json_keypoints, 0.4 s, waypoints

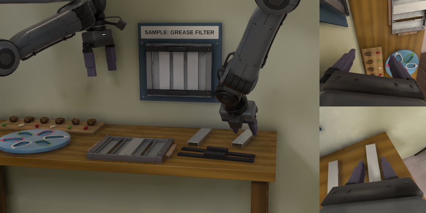R 432 -470 36, 69 -16 -70, -22 -97 0, 46. L 463 -22 200, -1 -11 -99, -95 31 -3, 94. Camera -1105 -565 460, 95 22 -23, 22 -98 -2
{"right": {"points": [348.8, -450.2, 120.5, 439.4, -437.4, 36.1, 424.6, -501.9, 36.4]}, "left": {"points": [463.7, -9.1, 318.9, 408.7, -4.2, 198.1, 516.9, -39.9, 201.2]}}

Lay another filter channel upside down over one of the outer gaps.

{"right": {"points": [352.9, -450.0, 107.2, 441.8, -444.5, 22.8, 430.4, -494.3, 23.0]}, "left": {"points": [463.8, -8.8, 319.0, 408.9, -3.8, 198.2, 517.1, -39.6, 201.3]}}
